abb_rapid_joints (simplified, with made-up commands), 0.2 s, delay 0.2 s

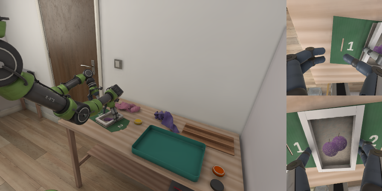R joints -20 37 57 -141 84 -77, 638 53 792, -1 0 -100, 9 -100 0, 116, tips 0 -67 146, 12 66 147, -12 66 147. L joints 8 26 82 41 -104 99, 621 228 832, 0 0 -100, 10 -99 0, 40, tips 0 29 129, 12 -28 130, -12 -28 130. Torso joints 570. Base. Camera 77 -767 1412, 68 61 -41, 68 -73 6
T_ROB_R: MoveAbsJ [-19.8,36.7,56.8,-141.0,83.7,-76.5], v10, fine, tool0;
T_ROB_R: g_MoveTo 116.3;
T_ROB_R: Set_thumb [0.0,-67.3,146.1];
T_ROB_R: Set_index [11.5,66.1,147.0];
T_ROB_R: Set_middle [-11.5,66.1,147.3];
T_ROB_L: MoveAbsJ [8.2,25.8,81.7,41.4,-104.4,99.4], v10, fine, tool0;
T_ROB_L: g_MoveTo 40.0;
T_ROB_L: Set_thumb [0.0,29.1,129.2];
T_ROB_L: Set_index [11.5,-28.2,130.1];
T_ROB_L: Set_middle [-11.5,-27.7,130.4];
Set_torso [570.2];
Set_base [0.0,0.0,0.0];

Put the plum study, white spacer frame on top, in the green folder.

T_ROB_R: MoveAbsJ [-19.7,37.0,54.1,-140.8,81.7,-78.1], v60, fine, tool0;
T_ROB_R: g_MoveTo 101.3;
T_ROB_R: Set_thumb [0.0,-59.2,148.3];
T_ROB_R: Set_index [11.5,58.7,148.8];
T_ROB_R: Set_middle [-11.5,59.8,148.1];
T_ROB_L: MoveAbsJ [8.2,25.8,81.6,41.4,-104.4,99.4], v10, fine, tool0;
T_ROB_L: g_MoveTo 40.1;
T_ROB_L: Set_thumb [0.0,28.6,129.3];
T_ROB_L: Set_index [11.5,-28.5,130.2];
T_ROB_L: Set_middle [-11.5,-28.0,130.5];
